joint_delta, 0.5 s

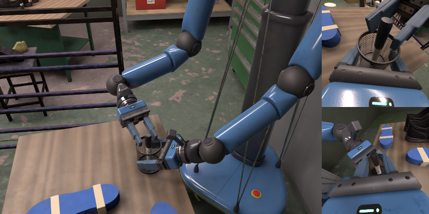R joints 16 9 76 70 -84 88, 546 -129 120, 32 88 -35, 94 -35 -1, 42. L joints -21 16 55 74 -46 87, 549 -128 50, 31 -86 -41, -94 -34 0, 82. Torso joints 669. Camera 986 296 728, -60 -50 -62, -63 77 -1

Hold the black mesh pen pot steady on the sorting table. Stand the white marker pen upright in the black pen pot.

R536490557497450531500 L500500499500500499512
